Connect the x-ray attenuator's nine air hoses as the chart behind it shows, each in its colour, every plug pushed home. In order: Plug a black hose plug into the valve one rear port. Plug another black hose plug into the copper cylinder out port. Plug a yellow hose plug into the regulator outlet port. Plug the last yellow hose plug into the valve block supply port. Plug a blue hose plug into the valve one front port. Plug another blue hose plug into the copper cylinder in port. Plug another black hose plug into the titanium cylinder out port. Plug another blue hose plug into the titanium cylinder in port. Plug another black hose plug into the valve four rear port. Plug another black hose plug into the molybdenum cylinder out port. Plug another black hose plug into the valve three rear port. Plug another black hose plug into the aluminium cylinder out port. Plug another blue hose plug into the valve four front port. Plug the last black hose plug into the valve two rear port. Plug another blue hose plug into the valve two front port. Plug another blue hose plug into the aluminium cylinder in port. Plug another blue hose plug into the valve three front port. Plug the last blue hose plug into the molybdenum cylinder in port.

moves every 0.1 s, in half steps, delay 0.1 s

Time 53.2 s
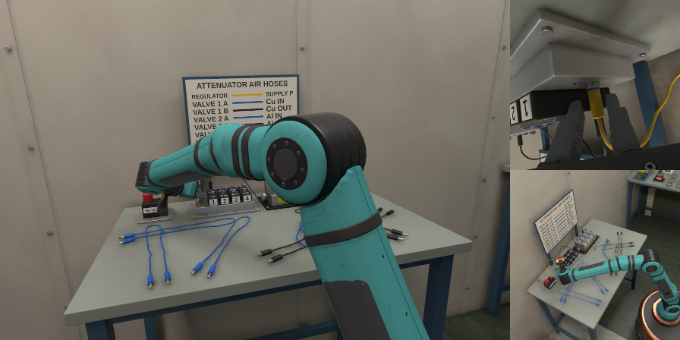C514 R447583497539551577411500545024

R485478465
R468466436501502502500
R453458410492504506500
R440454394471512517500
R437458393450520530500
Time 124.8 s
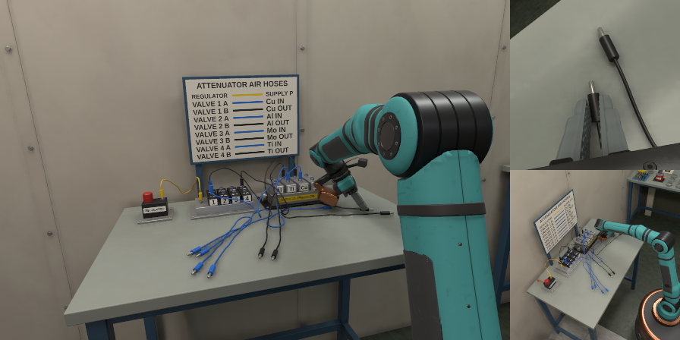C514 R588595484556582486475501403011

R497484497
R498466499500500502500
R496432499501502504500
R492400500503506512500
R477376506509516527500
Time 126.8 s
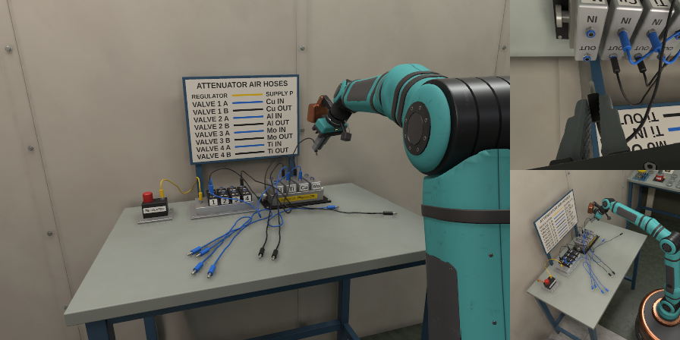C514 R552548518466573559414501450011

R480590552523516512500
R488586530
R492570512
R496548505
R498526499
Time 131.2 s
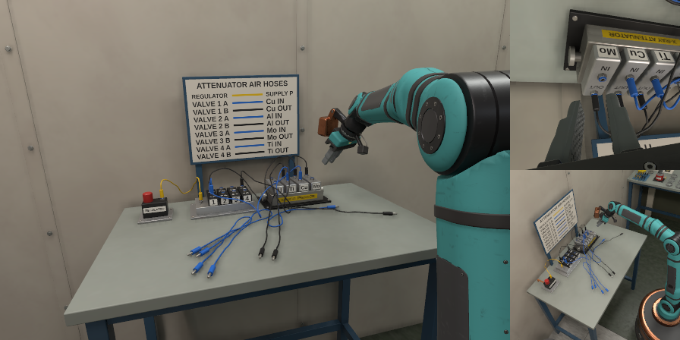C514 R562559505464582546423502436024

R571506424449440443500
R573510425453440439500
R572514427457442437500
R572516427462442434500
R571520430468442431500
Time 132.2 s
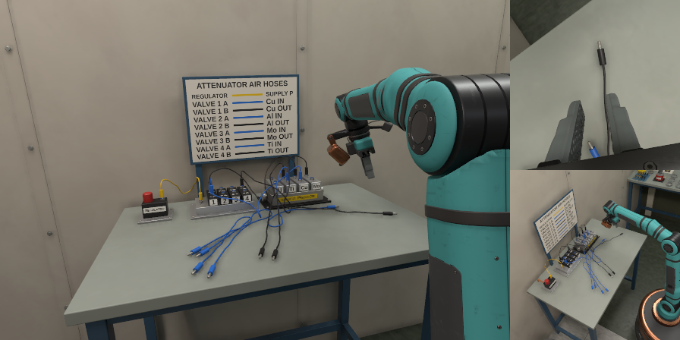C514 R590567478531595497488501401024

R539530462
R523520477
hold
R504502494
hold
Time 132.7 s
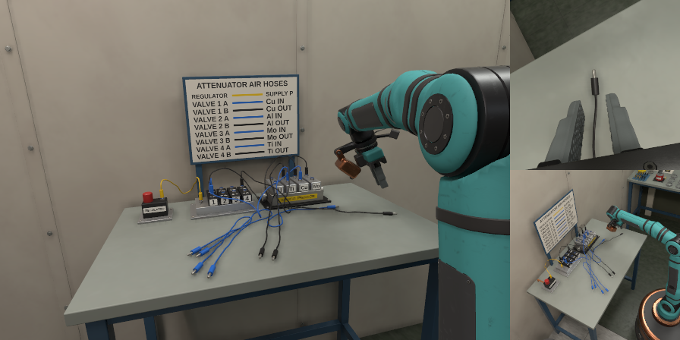C514 R597572473541591499496500400024

hold
R512514499500502496500
R524534501500506490500
R532566505497516476500
R530592504496524466500
R522606502496524466500
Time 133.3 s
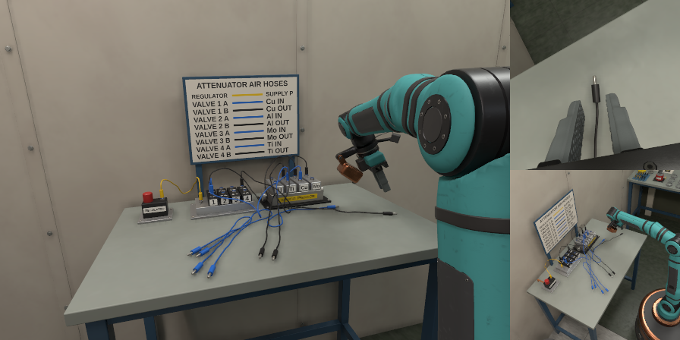C514 R600576473544590497493500400024

R512604501497516476500
R506578497500508486500
R501550496501504494494
hold
hold
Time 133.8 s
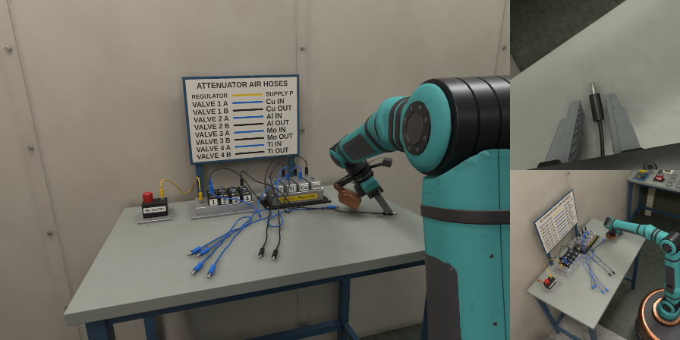C514 R603594474557581490482500402023

R500502498
R500500498500500500482
hold
hold
hold
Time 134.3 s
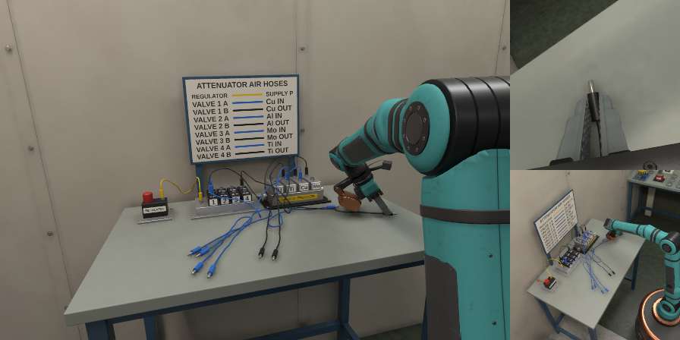C514 R603595473557581490482500402011

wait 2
R498484498
R498466498
R491430498500500502500
R477400498501502504500
R445384498502508510500
R408386499503512516500
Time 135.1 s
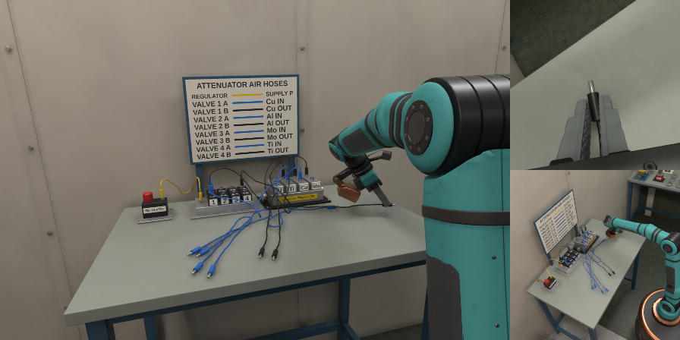C514 R601585473556582490481500402011

R374406500507520525500
R351426500509526533500
R337444500513534544500
R330454500518538551500
R325462500522542556500
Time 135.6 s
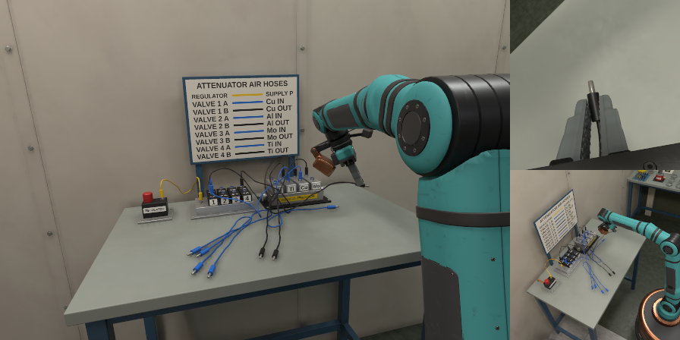C514 R576570474538592487467501406011

R325464501526544556500
R323468501530546557500
R325468501535546554500
R324468503538546552500
R324468502542546551500
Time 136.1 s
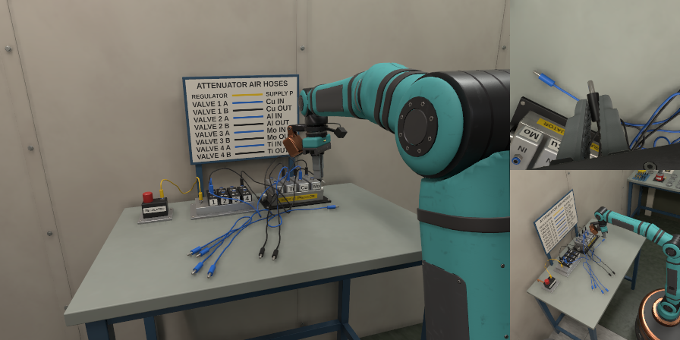C514 R543563475502600500441501420011

R324468506544546549500
R327468510547546547500
R326466516550546544500
R330466524552546540500
R334464539556544535500
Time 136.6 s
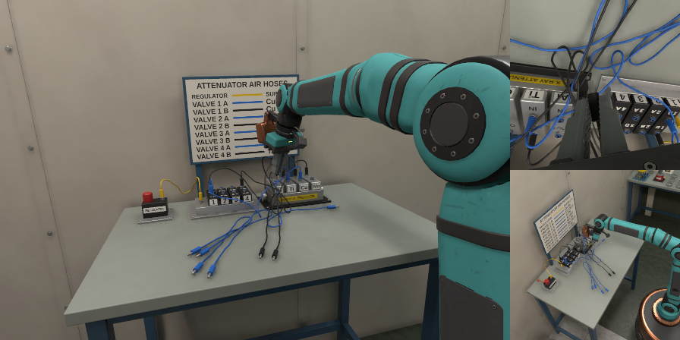C514 R510558477478592532419501442011

R342464555558544532500
R356466583556540528500
R374472607551536524500
R400492629544530519500
R424516640536524513500
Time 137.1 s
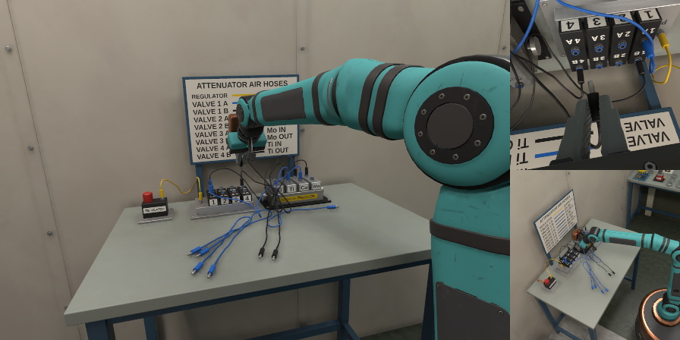C514 R483552491477571567406501467011

R449552624527518509500
R469578599519512506500
R483590564
R493586537
R498568518
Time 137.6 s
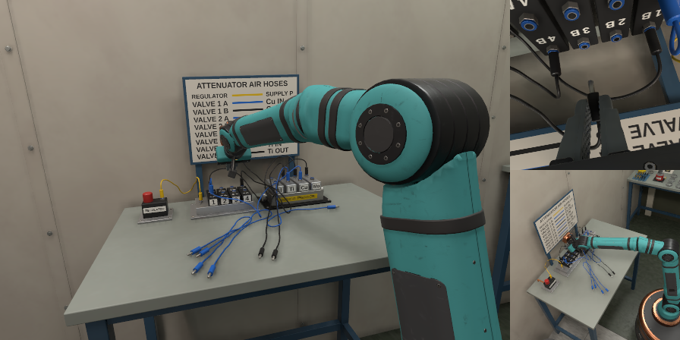C514 R474563511482559579403501477011

R501548506
R500530502
hold
hold
hold
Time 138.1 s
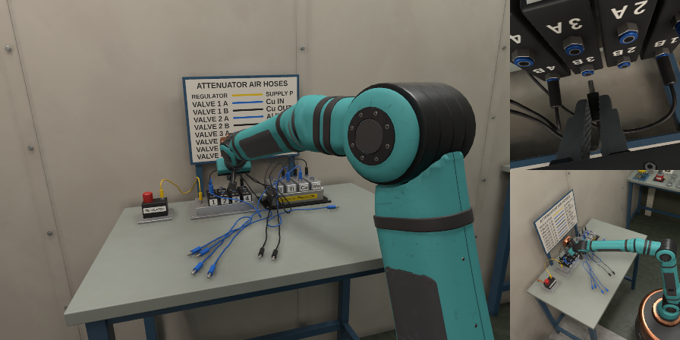C514 R474571513482558579403501477011

hold
hold
hold
R504496499
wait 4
R502502499501500502500
R503506497503500503500
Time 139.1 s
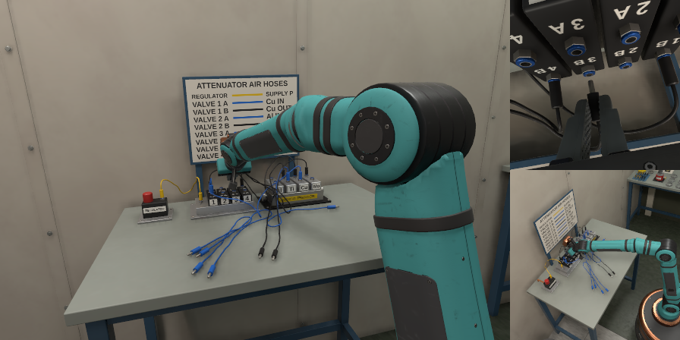C514 R474571513482559579403501477011

R503510497
R503514497503500503500
R502518499
R502524499
R502532499
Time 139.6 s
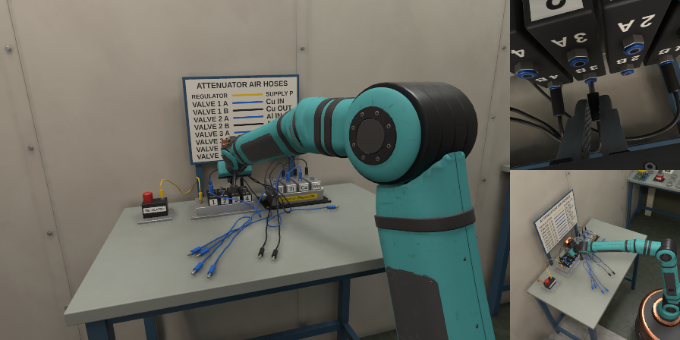C514 R474574513481557580403499477011

R502538499
R502532499
R502528500
R502508500
R502494500
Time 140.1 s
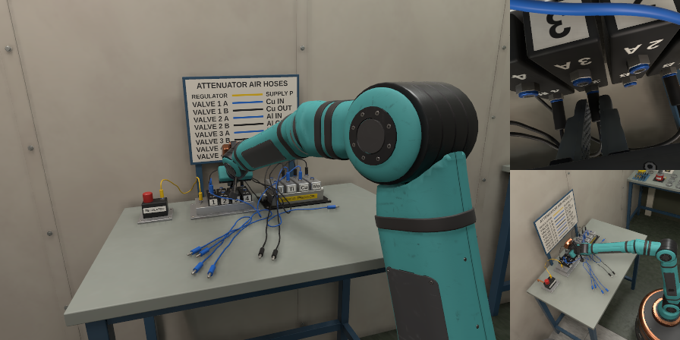C514 R474577513480555581403499477011

R502492500
hold
hold
R502492499
hold
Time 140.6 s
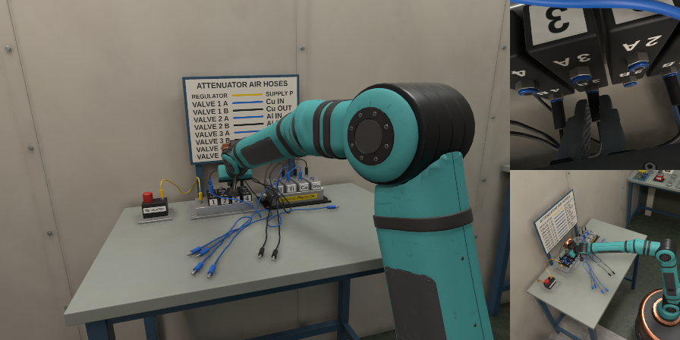C514 R474577513481557580403499477011

hold
R502496499500500500500
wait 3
R502496499500500500513
hold
hold
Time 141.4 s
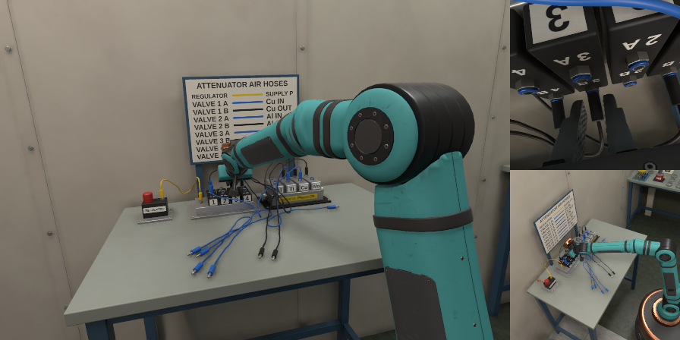C514 R474576513481557580403499477024

hold
R501494494502500500500
R506482483
R511466463
R520444433500502500500
R531428403494506499500
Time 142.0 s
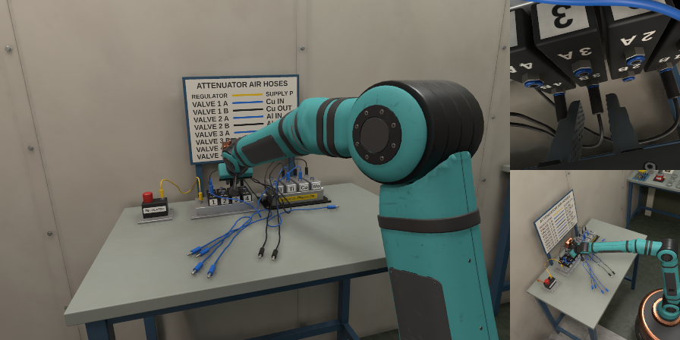C514 R475574510481557580403499477024

R546422375479520495500
R556428363462534495500
R559442363444548495500
R559456368432558497500
R558468373425562503500
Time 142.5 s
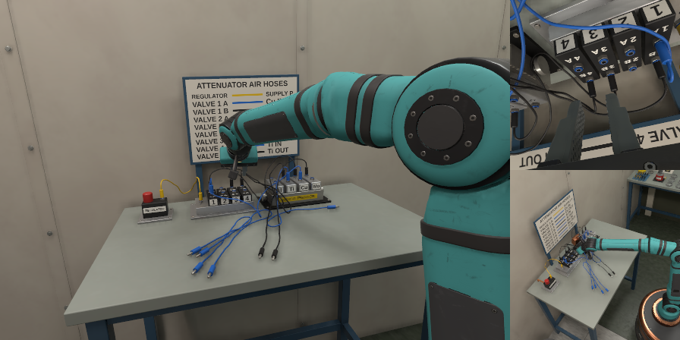C514 R484561487495571570400499495024

R558474375422564509500
R559478375423566516500
R561482375422566521500
R559486376424566527500
R559490378427564534500
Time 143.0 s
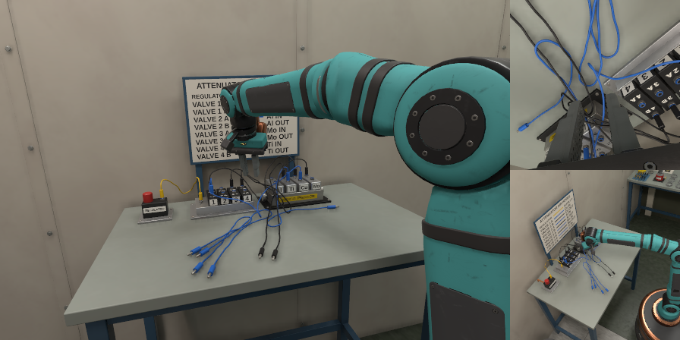C514 R495557464508596526407498537024

R559492379432564540500
R562496378436564545500
R565504373442562547500
R565512371452554545500
R560520382466542536500
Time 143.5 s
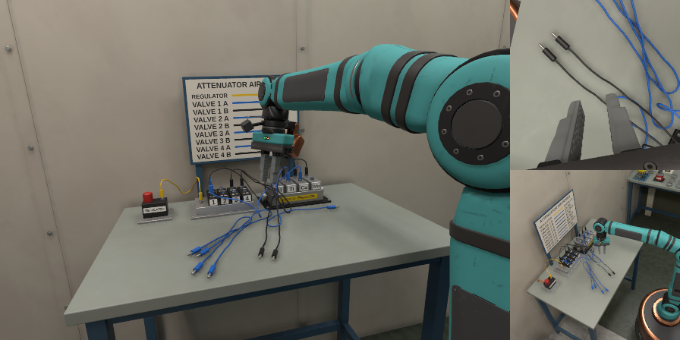C514 R507557441483598486431499573024

R550526400478528526500
R538526428
R524522453
R513514475
R506506487
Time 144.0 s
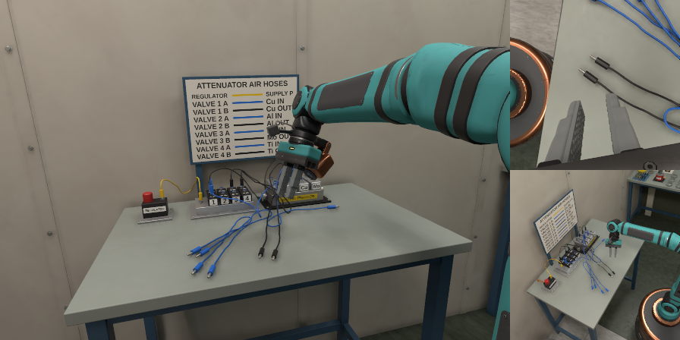C514 R515562425467592478444499583024

hold
hold
hold
R491510489499496502500
R477522480498486503500
R467544470493464507500
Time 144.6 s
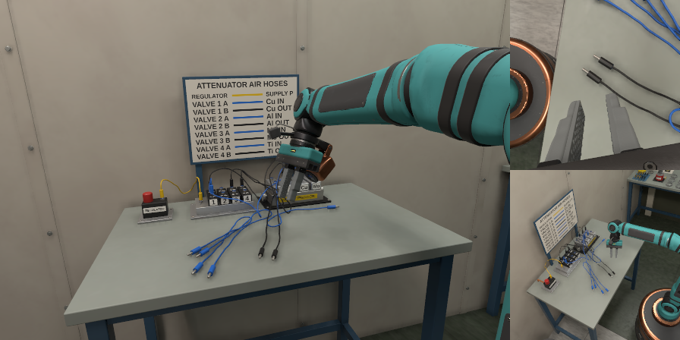C514 R515563423466591477443500582024

R463562466489440512500
R466578469485422513500
R475586474481414515500
R483594480479416513500
R491598487480424509500
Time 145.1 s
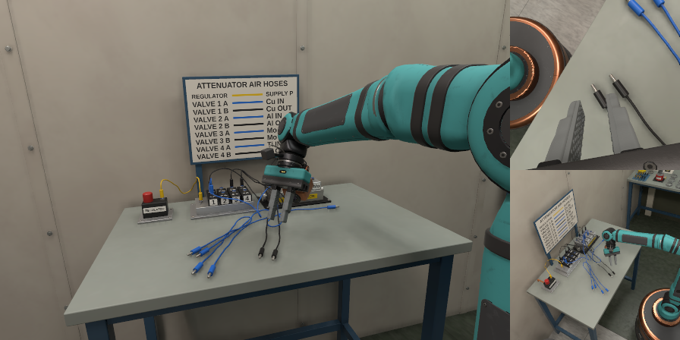C514 R509576418474586457414500552024

R495598491485444506500
R498592494
R501570496
R501544496500494500494
R501522498500498500500
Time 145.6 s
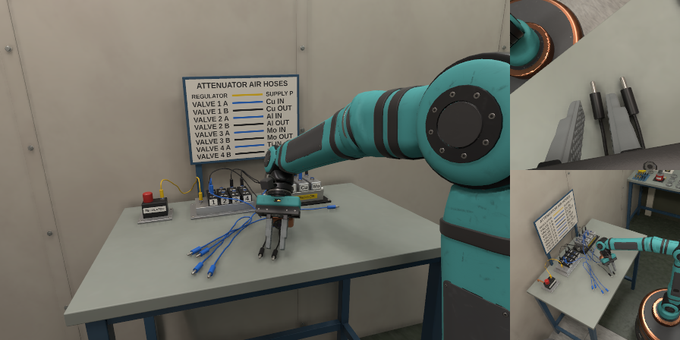C514 R508594417486582444403500524024

hold
hold
R500498498500500500482
R500498498
hold
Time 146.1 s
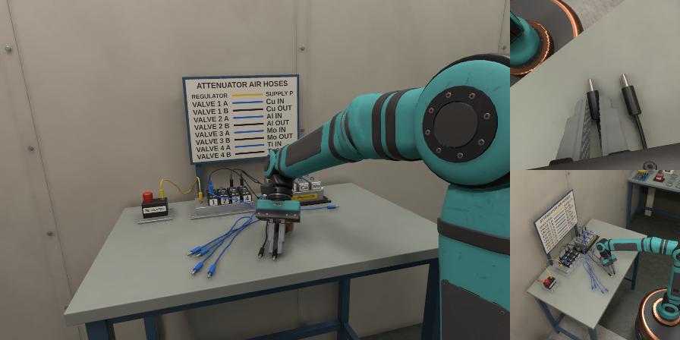C514 R508596417487582444403500523010

hold
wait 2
R500484498
R500466500
R501430504504500501500
R505396513508498498500
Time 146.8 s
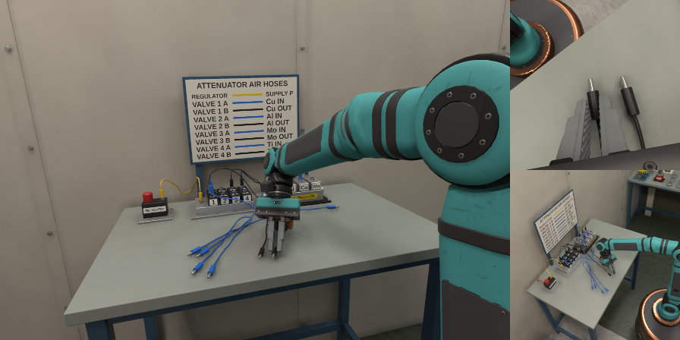C514 R508593417487582444403500523011

R511376538518494496500
R519372572529490493500
R527386607545484492500
R533402632559480491500
R537418648571474490500
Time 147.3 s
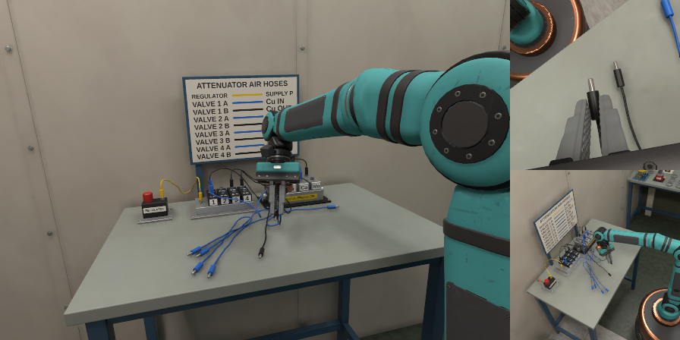C514 R510571428492590458402500518011

R539428658580472491500
R538434662584472493500
R538436665588472496500
R536436666588472499500
R529438667590470502500
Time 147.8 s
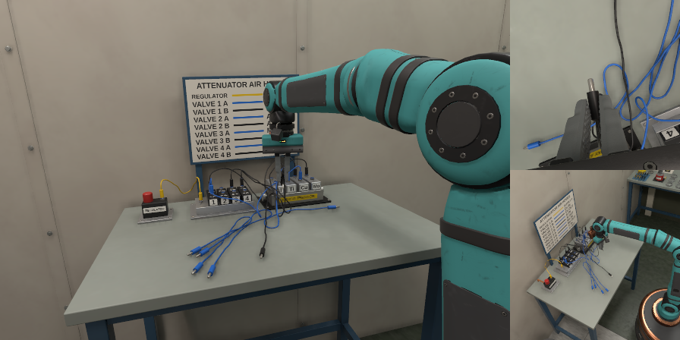C514 R517559459499600507400499500011

R521440670590470506500
R508444673590470509500
R495450672587472513500
R482462673583474516500
R469484669574476516500
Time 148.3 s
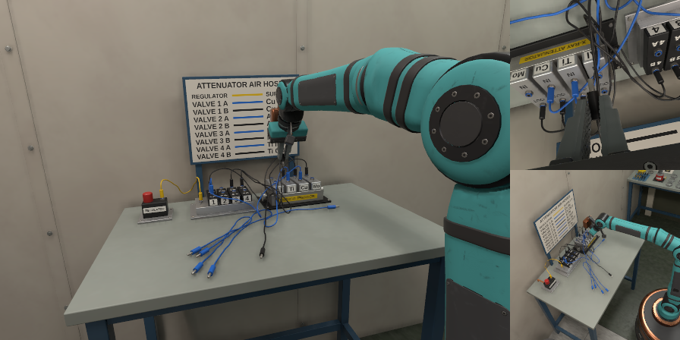C514 R519548491488581558402500480011

R462510662563480514500
R466544636548486512500
R470576604533490509500
R481590568
R490588539
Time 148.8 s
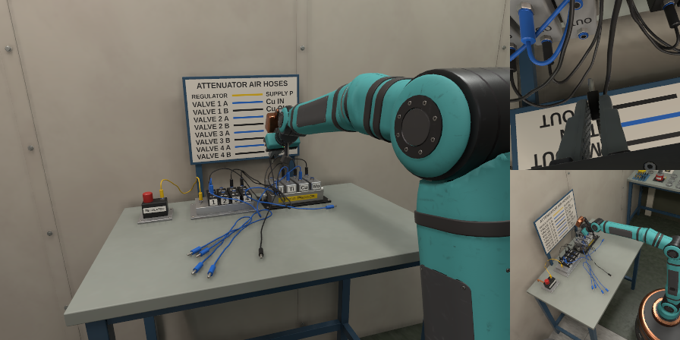C514 R513554518474556579405500469011

R496570518
R500550506
hold
R500514500
hold
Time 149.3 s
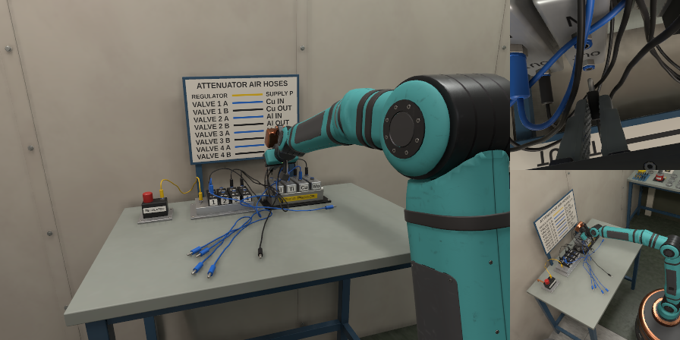C514 R512566522474553580405501468011

hold
hold
hold
hold
hold
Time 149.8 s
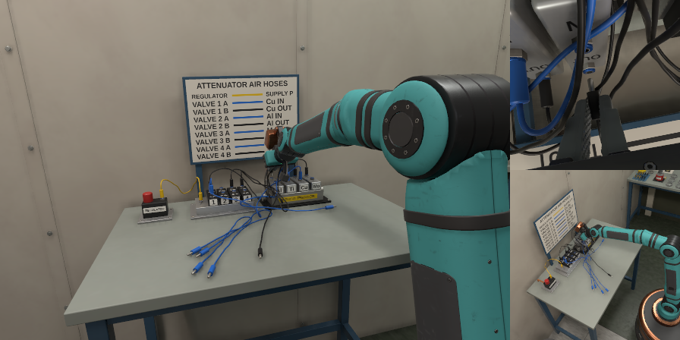C514 R512566522474553580405501468011

R499498497502500501500
hold
hold
hold
hold
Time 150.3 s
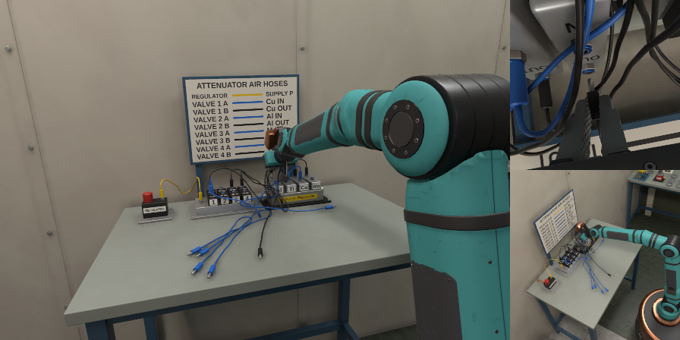C514 R512567522473553581405500468011

R499500497
R499506496
R501510496
R501516498
R501520498
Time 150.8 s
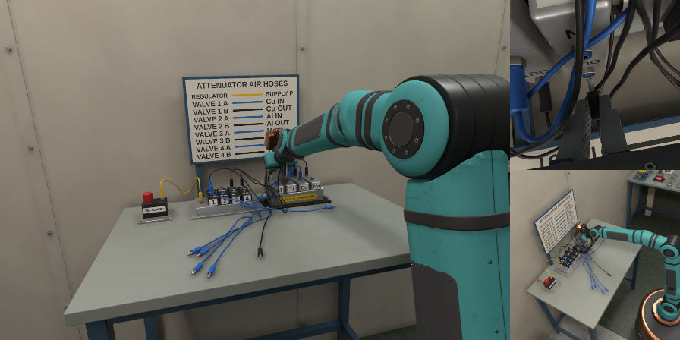C514 R512568522473553581405501468011

R501526498
R499532497
R501538498
R501532498
hold
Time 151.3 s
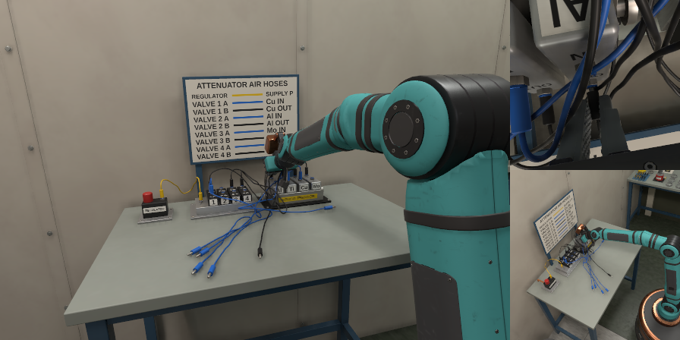C514 R512571522473551582405501469011

R500510500494500498500
R498496499
R498492499
hold
hold
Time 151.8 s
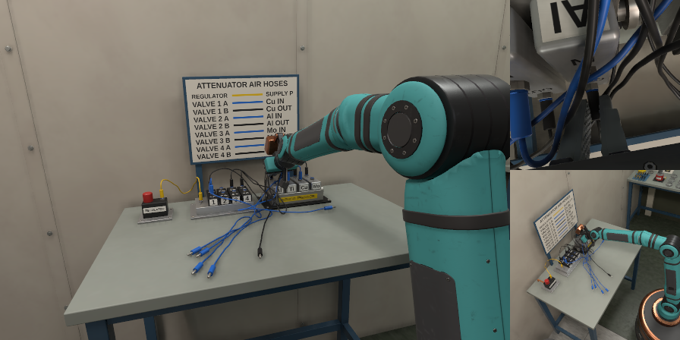C514 R512572522474553581405501469011

hold
hold
R501496498500500500500
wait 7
R501498498500500500513
hold
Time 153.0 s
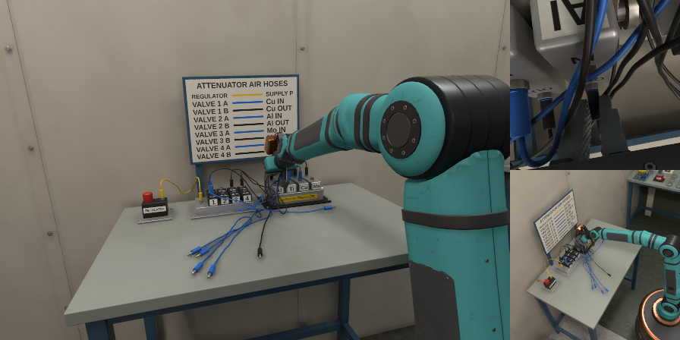C514 R512572522474554580405501469011

R501498498
hold
R499496496
R502486486502500501500
R507474471
R519454447
